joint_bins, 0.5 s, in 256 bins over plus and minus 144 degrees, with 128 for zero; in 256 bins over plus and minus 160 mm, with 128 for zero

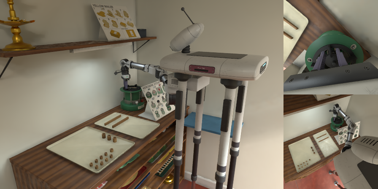R joints 49 104 -89 60 -78 98 -45, 848 -203 1069, 0 -1 -100, 84 -54 0, 34. Torso joints 664. Base. Camera -401 1225 1613, 57 -76 -31, -80 -59 -2

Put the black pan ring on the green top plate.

131 132 132 137 132 131 135 78 128 128 128 128
